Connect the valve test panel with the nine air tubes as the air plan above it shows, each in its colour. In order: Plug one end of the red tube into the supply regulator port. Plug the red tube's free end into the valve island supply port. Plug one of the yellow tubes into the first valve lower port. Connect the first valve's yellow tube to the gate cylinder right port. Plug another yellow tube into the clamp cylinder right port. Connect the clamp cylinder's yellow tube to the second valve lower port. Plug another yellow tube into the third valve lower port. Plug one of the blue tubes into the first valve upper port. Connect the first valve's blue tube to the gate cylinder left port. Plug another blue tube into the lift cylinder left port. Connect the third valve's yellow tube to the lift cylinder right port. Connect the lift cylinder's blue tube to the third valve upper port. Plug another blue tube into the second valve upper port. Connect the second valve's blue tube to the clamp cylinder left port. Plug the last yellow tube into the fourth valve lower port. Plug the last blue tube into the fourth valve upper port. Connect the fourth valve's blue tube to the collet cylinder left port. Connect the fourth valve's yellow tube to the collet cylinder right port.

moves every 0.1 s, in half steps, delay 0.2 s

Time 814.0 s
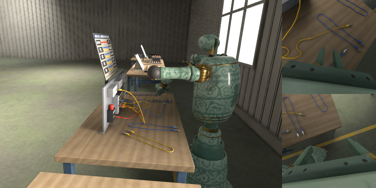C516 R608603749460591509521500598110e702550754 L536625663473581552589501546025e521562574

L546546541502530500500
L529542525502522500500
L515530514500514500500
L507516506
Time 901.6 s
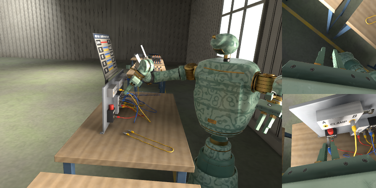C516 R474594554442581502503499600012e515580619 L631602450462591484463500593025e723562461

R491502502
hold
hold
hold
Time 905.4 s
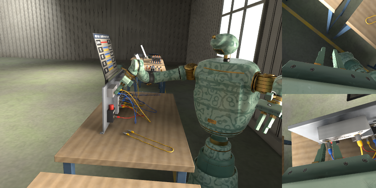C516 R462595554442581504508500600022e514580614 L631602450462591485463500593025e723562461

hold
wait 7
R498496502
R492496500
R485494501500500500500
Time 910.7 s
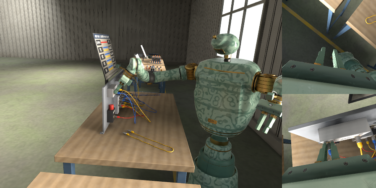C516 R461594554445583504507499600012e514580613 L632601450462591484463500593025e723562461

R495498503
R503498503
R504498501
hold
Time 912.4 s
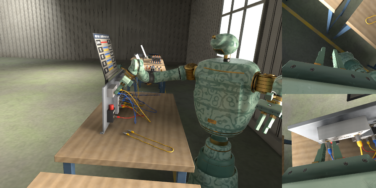C516 R462595554442581504507500600022e514580615 L631602450462591485463500593025e723562461

R502500500500500500477
hold
hold
hold
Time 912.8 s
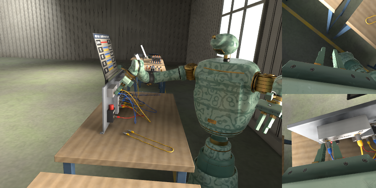C516 R462595554442581504507500600021e514581615 L631602450462591484463500593025e723562461

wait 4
R500500502
hold
hold
R494500501
R489498502
R483498502
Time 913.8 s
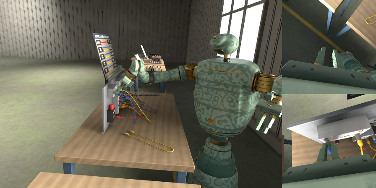C516 R462595554442581504507500600012e514581615 L631602450462591484463500593025e723562461

R477498503
R479498504
hold
R493498505500502502500
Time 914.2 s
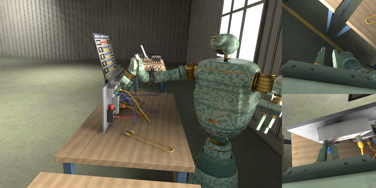C516 R461595554443582504507500600013e514580614 L631601450462591484463500593025e723562461

R499498504
hold
R500498502
hold
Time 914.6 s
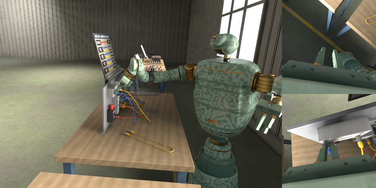C516 R461595554443582504507500600012e514580615 L631602449462591485463500593025e723562461

hold
R500498502502500500512
hold
hold
hold
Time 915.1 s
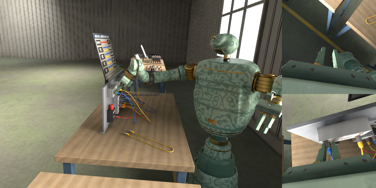C516 R461595554443582504507500600017e514580614 L631602450462591485463500593025e723562461

R504496501
R510490500
R520480500
R533470499
R541468501500496500500
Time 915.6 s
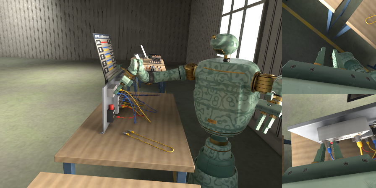C516 R462594554443582504507500600024e514580615 L631602450462591485463500593025e723562461

R546476504500488498500
R547490508501480496500
R549506511501470494500e506496548
R548514513502464492500
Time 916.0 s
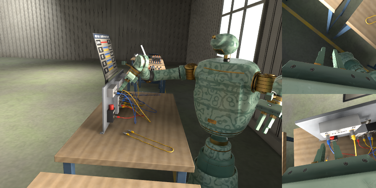C516 R470588554442582502503500600024e514576617 L631602449462591485463500593025e723562461

R548516515502464492500
R550518513502464492500
R552518513501462494500
R552518515501462494500
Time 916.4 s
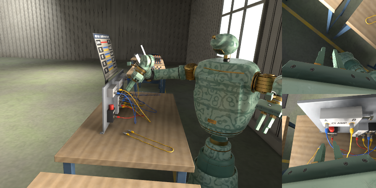C516 R480590557447584489479500598024e515576628 L631602450462591485463500593025e723562461

R550518517503462495500
R550518515505462495500
R550518515506464493500e518500539
R552518515504464493500
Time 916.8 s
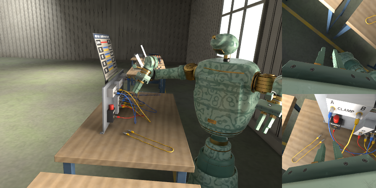C516 R491594560456586476452500588024e519577639 L631601450462591485463500593025e723562461

R552518515503462495500
R551516517505462495500
R551516517505464495500
R550516517505464497500
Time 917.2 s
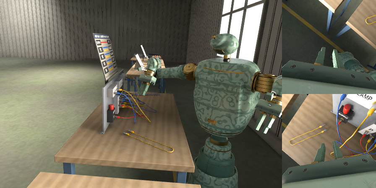C516 R502598563467589467429500571024e524575649 L631602450462591485463500593025e723562461

R548516517505466497500
R540514515505472497500
R527510510503480497500
R515504505500488498500
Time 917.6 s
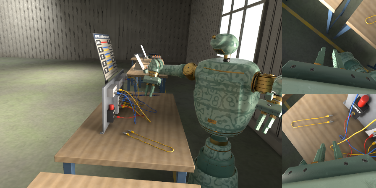C516 R513602567479591463413499549024e529567658 L631602450462591485463500593025e723562461

hold
hold
R500500500
hold
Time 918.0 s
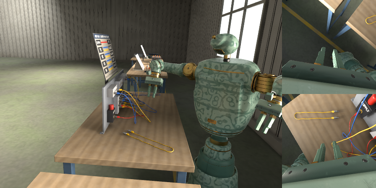C516 R517603568483591462408500540024e531562661 L631602450462591484463500593025e723562461

B500499498
B501497491
B502494480
B502490469
B502486459
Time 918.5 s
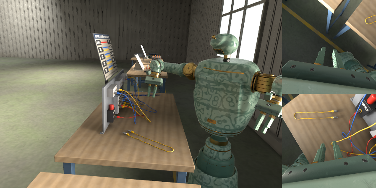C516 R516603570483591463409500542024e532562663 L629602450462591485464500593025e721562461

B503484450
B504481442
B504479434
B504477429
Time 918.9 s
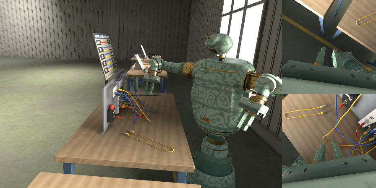C516 R512603589479591465415500552024e538562679 L609601456461591490475500597025e702562456

B504475426
B504475424
B505475422
B505475422
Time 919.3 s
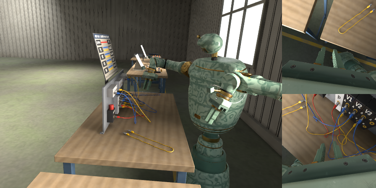C516 R509603623472591470428500569024e554562705 L576602473459591498496500600025e667562452

B504475425
B504476429
B504479435
B503481442
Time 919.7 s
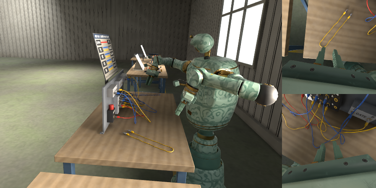C516 R515603661465591478446500584024e578562730 L544602499460591508520500598025e628562458

B503484450
B503487459
B502489468
B502493479
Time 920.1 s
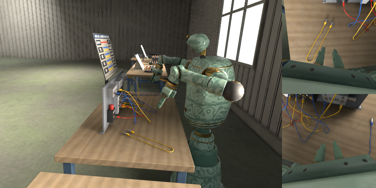C516 R525603688462591484462500593024e600562745 L525601523462591515537500593025e600562468

B501497490
hold
hold
hold
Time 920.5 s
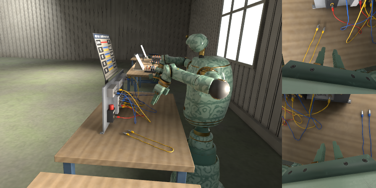C516 R530603698461591487469500595024e609562749 L519601534463591517544501590025e589562473

hold
L492510500502502502500
L480524500501504504500
L463542502503506505500
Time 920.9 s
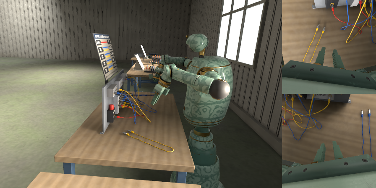C516 R531603698461591487469500595024e609562749 L519601534463591517544500590025e590562473

L448556503507508508500
L438568503506510511500
L434572502507512514503
L434574502508512512500
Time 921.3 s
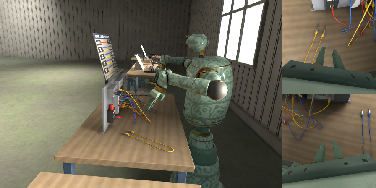C516 R531603698461591487469500595024e609562749 L511610534461589522548500588025e586564473

L434574502508512512500
L438570503508512512500
L444562502506510511500
L459546501504506509500
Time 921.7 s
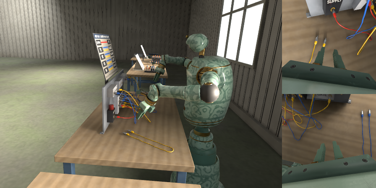C516 R531603698461591487469500595024e609562749 L496627534456585530556500583028e578568476

L473530500505504505500
L488512499
L496502499500500502500
hold
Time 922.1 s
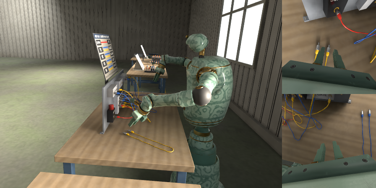C516 R530603698461591487469500595024e609562749 L487638535454581536561499579028e572572479

hold
L500508502
L499520504
L501530506
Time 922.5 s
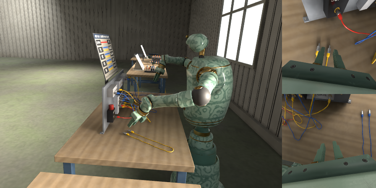C516 R531603698461591487469500595024e609562749 L486638535453581536561500579028e571573479

L500536508500498500500
L499536506e486506507
L500532502
L502522500
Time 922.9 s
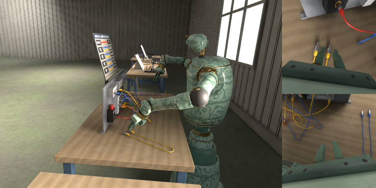C516 R531603698461591487469500595024e609562749 L486645536453581536560500580028e569575480

L502514498
L500506498
L500506498500500500500
hold
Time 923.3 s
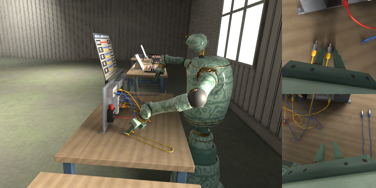C516 R531603698461591487469500595024e609562749 L486650536452580536560500580028e568576481

hold
L500506498500500498473
hold
L502506500
hold
